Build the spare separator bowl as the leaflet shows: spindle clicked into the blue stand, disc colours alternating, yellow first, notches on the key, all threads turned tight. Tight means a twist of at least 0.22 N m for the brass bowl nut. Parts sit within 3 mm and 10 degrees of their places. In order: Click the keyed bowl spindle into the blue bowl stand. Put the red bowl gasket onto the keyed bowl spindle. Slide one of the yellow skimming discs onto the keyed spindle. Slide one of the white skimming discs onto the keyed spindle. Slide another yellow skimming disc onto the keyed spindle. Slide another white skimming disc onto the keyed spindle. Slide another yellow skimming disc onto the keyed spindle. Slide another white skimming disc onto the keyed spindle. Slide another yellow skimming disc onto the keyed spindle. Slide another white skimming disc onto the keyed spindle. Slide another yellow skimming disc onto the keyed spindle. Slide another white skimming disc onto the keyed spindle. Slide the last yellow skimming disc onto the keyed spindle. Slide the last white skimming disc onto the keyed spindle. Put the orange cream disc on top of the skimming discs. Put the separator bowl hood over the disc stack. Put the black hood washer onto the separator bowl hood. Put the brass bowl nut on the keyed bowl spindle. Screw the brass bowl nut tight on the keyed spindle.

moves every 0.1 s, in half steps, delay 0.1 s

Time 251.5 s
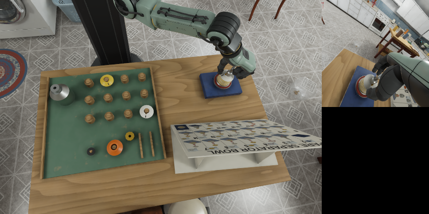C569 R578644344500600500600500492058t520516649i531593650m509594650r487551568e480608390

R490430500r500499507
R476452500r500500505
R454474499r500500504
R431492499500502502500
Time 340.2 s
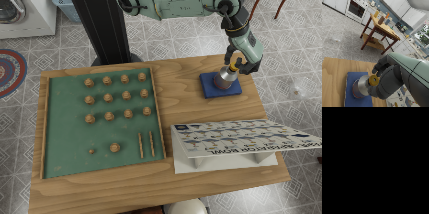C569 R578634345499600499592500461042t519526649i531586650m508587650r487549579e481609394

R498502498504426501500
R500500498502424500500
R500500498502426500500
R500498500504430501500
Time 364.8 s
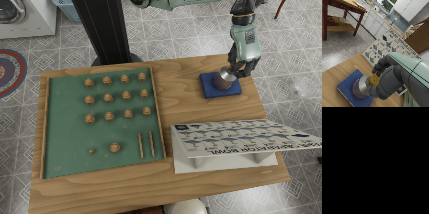C569 R578635345500600500543500410042t519526648i531587650m508587650r487548579e487607402

R500502500502428498500
R498502500502428498500
R498500498502428498500
R500500498502428500500
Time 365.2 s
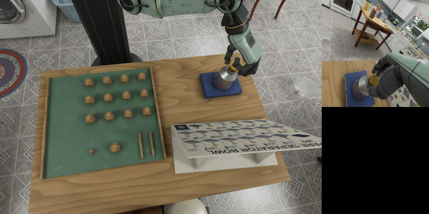C569 R578635345499600499585500447042t519526648i531587650m508587650r487548579e481610397

R500500498504428501500
R500500498504426501500
R500500498502426498500
R500500500502428500500
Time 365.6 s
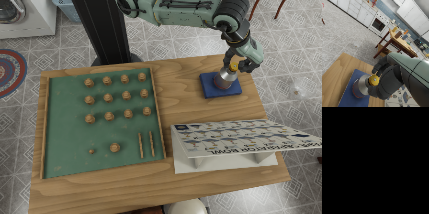C569 R578635344499600499600501492042t519526648i531587650m508587650r487548579e482605388

R498500500504430501500
R498500498504432501500
R500500500502438500500
R500498500502450500500
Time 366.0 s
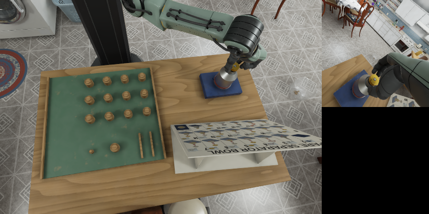C569 R578635344500600499586500551042t519526648i531587650m508587650r487548579e489594378

R498498500502462502500
R498498500502466502500
R500498500500466500500
R500498500500466500500
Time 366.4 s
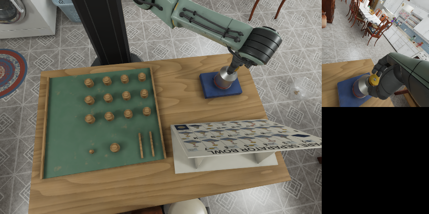C569 R578635344500600500565500576042t519526648i531587650m508587650r487548579e496581372

R500498500500476500500
R500498500500490500500
hold
hold
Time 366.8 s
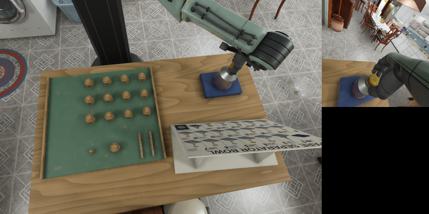C569 R578635344500600500550500587042t519526648i531587650m508587650r487548579e500571369

Ri500498500
Rt500503501i500495500m500496500
Rt500506501i500493500m500495500
Rt500509500i500493500m500495500
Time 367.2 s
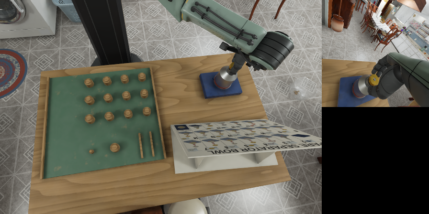C569 R578635344500600500550500587038t520527649i531583650m508585650r487548579e500571369

Rt500506500i500495500m500495500
Rt500501500i500498500m500495500
Rt500504499i499496499m500499500
Rt501511497i499493498m500498498r500501498
Rt501517495i499491497m499496497r500500496
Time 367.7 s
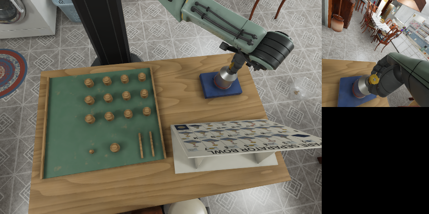C569 R578635344500600500550500587030t519530649i531579651m508580650r487548579e500571369

R500500500500510500500t501517496m499495498
R500498500500524500500t501517496i499491498m500494499r500500497
R500498502500532500500r500500497
R502498502500534500500t503516496i498491498r500500497
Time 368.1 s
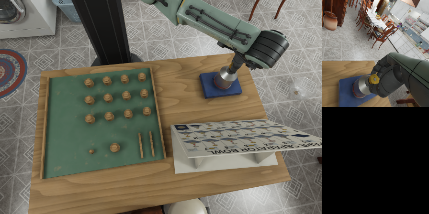C569 R578635344500600500560500580027t518532649i532578650m508579649r487549575e498576370

R500498500500534500500r500500497
R500498500500534500500r500501497
R500500500500544500500
R500500502500558500500r500501497
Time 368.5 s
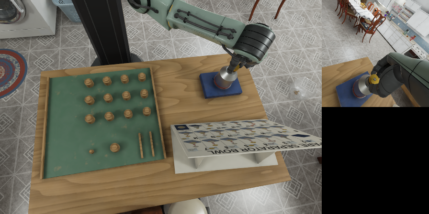C569 R578635344500600500579500561027t518532649i531578650m508579650r487549571e492588375

R500498502498566500500
R502500502498568500500
R502500502500570500500t504516496r500502498
R500498502500572500500
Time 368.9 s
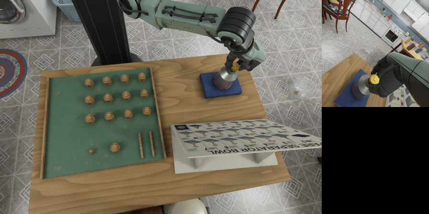C569 R578635344500600500599500515027t518532649i531578650m508579650r487550569e484601383

R502500502498574500500
R502500502498574500500
R502498502498574502500
R502500502500574502500
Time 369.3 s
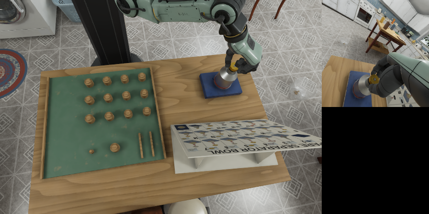C569 R578635344501600501592500460027t518532649i531578650m508579650r487552567e480609393

R502500502500572502500
R502498502498574502500
R502498502498574502500
R502498502500574502500
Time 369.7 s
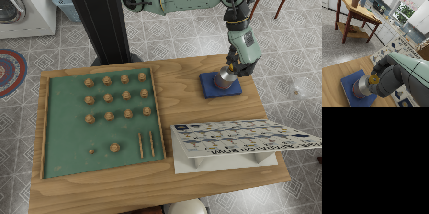C569 R578635344501600501556500417027t518532649i531578650m508579650r487552567e483609400

R504498503500576502500t505516496i498491497
R504498501499578504500
R502498500499576504500
R502498502500570502500
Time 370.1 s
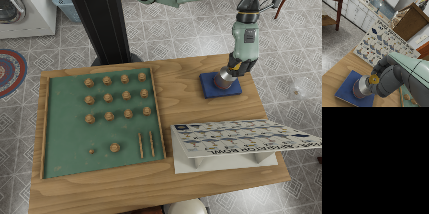C569 R578635344501600501501501400027t519532649i531578650m508579650r487552567e493603403

R502498500500566502500
R502498500500558502500
R502498502500546502500
R504498501502536502500
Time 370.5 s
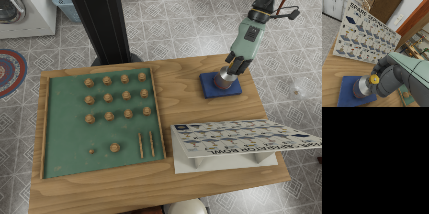C569 R578635344501600499456500410027t519532649i531578650m508579650r487552567e505590401

R502498500502534502500
R502498500502532502500
R502498500502532500500
R502498500500526500500
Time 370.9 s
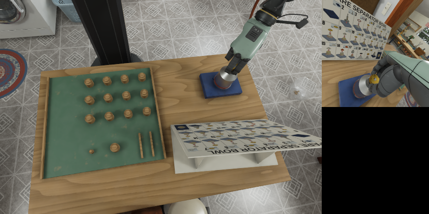C569 R578635344500600500434500425027t519533649i531578650m508580650r487552567e513578399

hold
hold
hold
Rt503512497i499493498m500495498
R502498500502496500500t501504499i500498499m500498499
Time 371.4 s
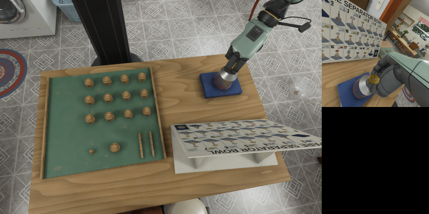C569 R578635344500600499428500431027t519533649i531578650m508580650r487552567e516570397

R502498500502486500500t500499500i500501500m500501500
R502500500502476500500
R500500502500466502500t500499500i500501500
R498500502500458502500t500499500i500501500m500501500
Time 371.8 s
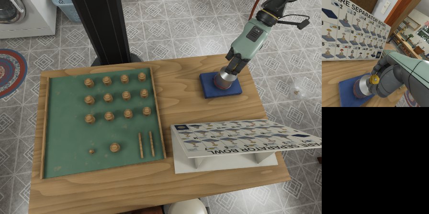C569 R578635344501600500437500422030t519531649i531579650m508582650r487552567e513576398

R497500504500454500500t500497500i500503500m500503500
R498502502500454500500t500493500i500508500m500507500r500499503
R498502502500446500500t500495500i500506500m500505500r500499506
R500502500500436500500m500502500r500499506
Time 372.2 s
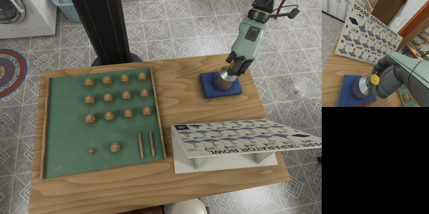C569 R578635345500600500468500405040t519527649i531585650m508586650r487551569e505590402

R498502500500428500500r500499507
R498500500500426500500r500499506
R498500500500424498500r500498505
R498500500500424498500r500499503
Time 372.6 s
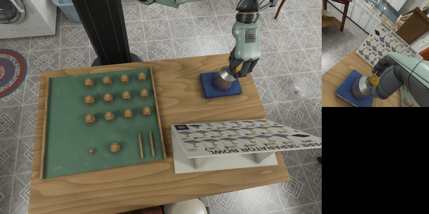C569 R578635345499600500523500403043t519525649i531587650m508587650r487549577e493603403

R498502498500426500500
R500502498500428500500r500500501
R500502500502428498500
R498500500502428498500
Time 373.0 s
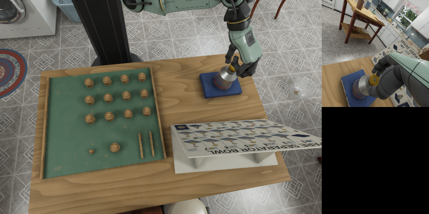C569 R578635345499600499572500430043t519525649i531587650m508587650r487549580e483609400

R498500498502428498500
R500500498502430498500
R500500498502430500500
R500500498504428501500
